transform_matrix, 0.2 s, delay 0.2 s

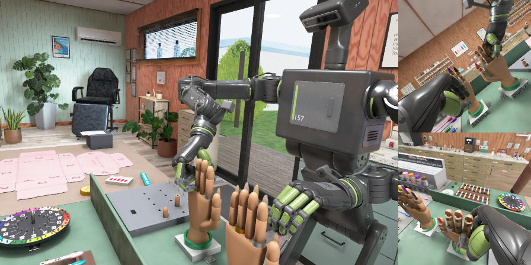R 528 13 960, -4 52 -85, 100 -2 -6, 8, tips 18 31 106, 18 62 108, 6 45 63, -10 43 56, -22 42 51. L 451 177 940, 63 -19 -75, -72 21 -66, 8, tips 15 -36 124, 21 -58 125, 4 -58 125, -12 -58 122, -28 -60 109. Camera 858 461 1218, -57 -80 -21, -82 57 6
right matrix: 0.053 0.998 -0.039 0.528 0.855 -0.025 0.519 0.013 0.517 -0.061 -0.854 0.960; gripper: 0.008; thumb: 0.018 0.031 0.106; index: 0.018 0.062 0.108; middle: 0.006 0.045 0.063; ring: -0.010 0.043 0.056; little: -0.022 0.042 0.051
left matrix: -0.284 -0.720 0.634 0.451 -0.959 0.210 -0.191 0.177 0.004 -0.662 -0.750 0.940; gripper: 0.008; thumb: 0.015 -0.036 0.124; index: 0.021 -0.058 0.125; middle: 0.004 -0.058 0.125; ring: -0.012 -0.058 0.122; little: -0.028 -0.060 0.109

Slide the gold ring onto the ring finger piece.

right matrix: 0.055 0.998 -0.039 0.527 0.856 -0.027 0.517 0.013 0.515 -0.062 -0.855 0.959; gripper: 0.005; thumb: 0.018 0.032 0.105; index: 0.018 0.060 0.107
left matrix: -0.284 -0.720 0.634 0.451 -0.959 0.211 -0.190 0.177 0.003 -0.661 -0.750 0.940; thumb: 0.015 -0.035 0.124; index: 0.021 -0.059 0.125; middle: 0.004 -0.058 0.126
